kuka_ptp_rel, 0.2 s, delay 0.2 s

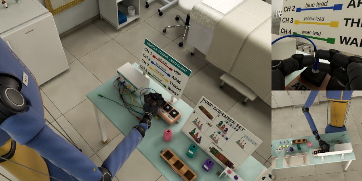R joints 29 33 -63 78 7 17 133, 887 -27 908, 67 74 -5, 74 -67 1, 1, tips 0 -14 160, 15 7 161, -15 12 161. Torso joints 932. Base. Camera 344 -920 2337, 24 55 -80, 92 -39 0

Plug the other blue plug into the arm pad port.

PTP_REL {A1 0.55, A2 0.08, A3 -1.19, A4 -0.39, A5 0.97, A6 0.15, A7 0.71}
GRIP(0.0)
SET_torso({t1 -1.0})
